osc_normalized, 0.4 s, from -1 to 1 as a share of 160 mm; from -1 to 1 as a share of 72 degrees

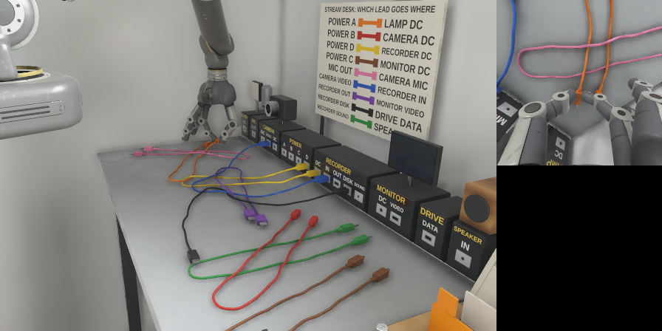R 663 205 902, 0 2 -100, -47 88 2, 7, tips 0 -17 175, 30 95 176, 0 13 177, -30 100 174. Base. Camera -112 -824 1267, 62 71 -34, 75 -66 0

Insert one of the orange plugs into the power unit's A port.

[-0.024, -0.254, 0.206, 0.009, -0.003, -0.099, 1.00, 0.000, 0.000, 0.000, 0.000, 0.000, 0.000, 0.000, 0.000, 0.000, 0.000, -0.024, 0.009, 0.000, 0.000, 0.000]
